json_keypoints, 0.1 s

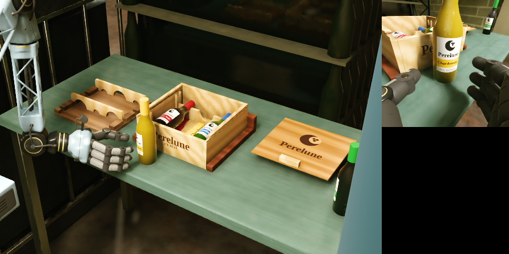R 622 -108 945, 61 -77 -20, -78 -62 1, 89, tips 0 -57 176, 30 55 178, 0 55 178, -30 55 178. Base. Camera -517 -1005 1943, 73 42 -54, 49 -87 0
{"arm": {"points": [548.9, -15.3, 969.5, 664.5, -73.5, 944.5, 578.8, -141.5, 945.7], "thumb": [0.0, -57.4, 176.0], "index": [30.3, 55.3, 178.3], "middle": [0.0, 55.3, 178.3], "ring": [-30.3, 55.5, 177.8]}, "base": [0.0, 0.0, 0.000]}

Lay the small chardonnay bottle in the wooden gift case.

{"arm": {"points": [549.4, -17.0, 965.0, 665.8, -74.4, 940.7, 579.9, -143.3, 941.5], "thumb": [0.0, -57.8, 176.0], "index": [30.3, 55.2, 178.2], "middle": [0.0, 55.6, 178.3], "ring": [-30.3, 55.8, 177.8]}, "base": [-0.1, 0.0, 0.000]}
